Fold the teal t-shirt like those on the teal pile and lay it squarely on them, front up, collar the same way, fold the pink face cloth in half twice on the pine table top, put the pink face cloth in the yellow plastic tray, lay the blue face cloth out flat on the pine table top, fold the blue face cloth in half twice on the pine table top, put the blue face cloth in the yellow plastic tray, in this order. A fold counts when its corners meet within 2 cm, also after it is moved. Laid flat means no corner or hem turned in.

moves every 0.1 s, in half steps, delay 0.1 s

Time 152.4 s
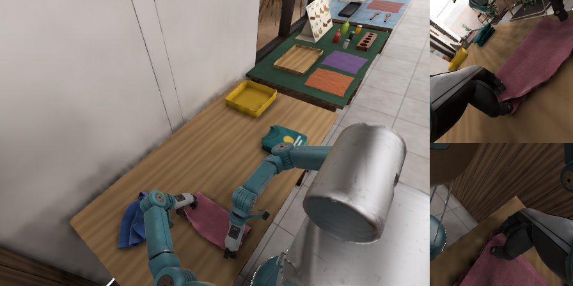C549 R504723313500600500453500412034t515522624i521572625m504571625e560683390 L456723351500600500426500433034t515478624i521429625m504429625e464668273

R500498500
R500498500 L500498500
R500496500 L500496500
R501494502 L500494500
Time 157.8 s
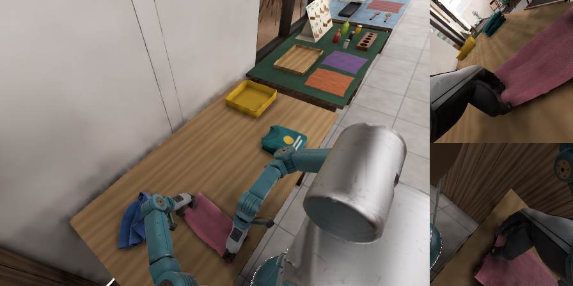C549 R505726312500600500439500421034t515525624i521573625m504574625e563687388 L453725353501600501439501421028t516471623i521429625m504427625e464671271

Rt501510497i500493498m500495499 Lt500495499i500507499m500503500
Rt500498502i500500501m500498501 L499502498t501501502i500504500m500500501
Rt499493503i501503502 Lt501503502i500503500
Rt499493503i500503502 Lt501503501i500502500
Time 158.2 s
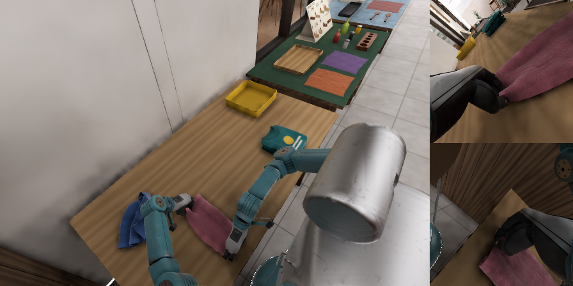C549 R505726312500600500439500421007t517542620i520561623m504567624e563687388 L453726352501600501439501421014t515462621i521434624m504434624e464671271

Rt499495502m500499501 Lt500502501
Rt500496502i500502501 Lt500502501i500501501
Rt500496502 Lt500502501m500500501
hold
hold
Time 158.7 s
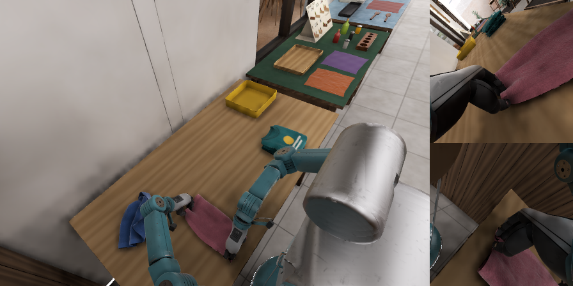C549 R505726312500600500439500421017t516533624i521564625m504566625e563687388 L453725352501600501439501421019t515468624i521435625m504433625e464670271

Lm500501500
R500500500 L499502498
R500492500 L499494498
R500480500t500499500i500501500 L499484498
R500474500 L499476498
R500474500t500495500i500502500m500501500e491484507 L500472500
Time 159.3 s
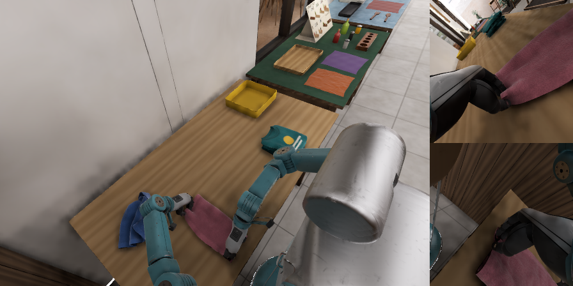C549 R505724312500600500439500421018t515532624i521565625m504566625e562687388 L453724352501600500439501421020t515468624i521434626m504434625e463670270

R500474500t500490500i500507500m500506500 L500474500
R500476500 L500476500
R501478507500502500500 L499478498
R503476518500504500500 L498476497500498500500
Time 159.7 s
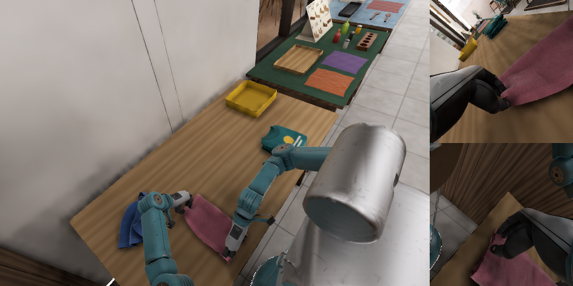C549 R505718312500600500439500421031t515524624i521570625m504570625e560684389 L453718352500600500439500421020t515468624i521435626m504434625e462668269

R506478534500506500500 L495478494500494500500
R508480547500510500500 L493480491500490500500
R511480560500512500500 L493480488500488500500e489486473
R513480569500514500500 L491480485500486500500t500505500i500498500m500499500
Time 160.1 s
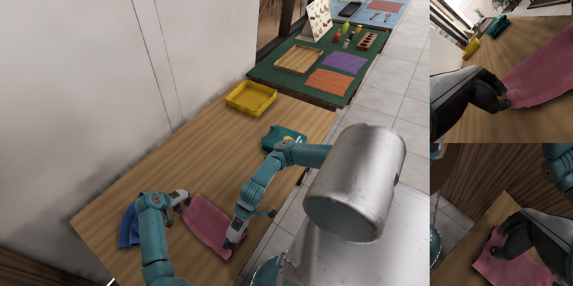C549 R506714318500600500435500424035t515522624i521572625m504572625e563682394 L452714351500600500443500418019t515468624i521435626m504434625e461666267

R514482577500516500500 L489480483500484500500t500510500i500493500m500494500
R514484577499516498500 L489484483500484500500
R509490551 L493490491500490500500
R502496519 L498498497500496500500
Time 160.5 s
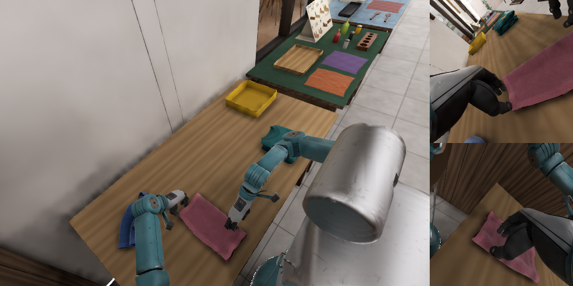C549 R509710334500600500427500432035t515522624i521572625m504572625e573678403 L450709347500600500452500412032t515476624i521430626m504429625e459664261

hold
R500500500
B499500500
B492505501
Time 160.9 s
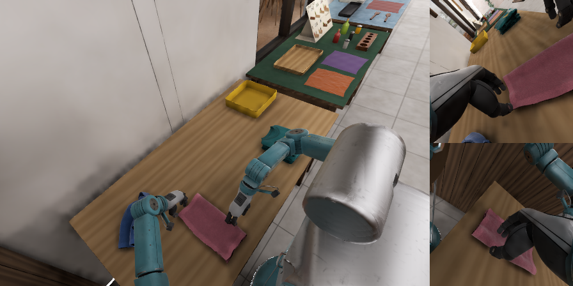C549 R510709337500600500426500432035t515522624i521572625m504572625e575678404 L450709347500600500454500411035t515478624i521428626m504428625e459664260

B482514502
B473521502
B473520502
B482513502
